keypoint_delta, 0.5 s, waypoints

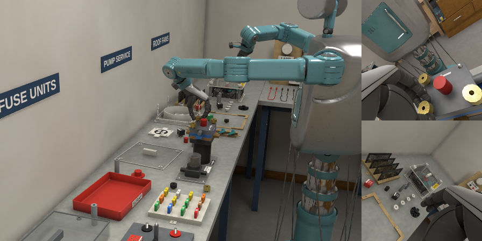R 316 429 2087, 0 100 0, 1 0 100, 96, tips 15 -12 123, 24 105 124, 6 106 125. L 89 521 1605, 0 100 -1, -99 0 -12, 17, tips 15 -30 124, 24 -61 125, 6 -62 124. Base. Camera 699, 1 32 95, 100 -4 0

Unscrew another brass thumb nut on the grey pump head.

R500499499501501501498500501i499500500m500500500 L499499498531501486472501519t501487496i499506498m500505498 B500500500
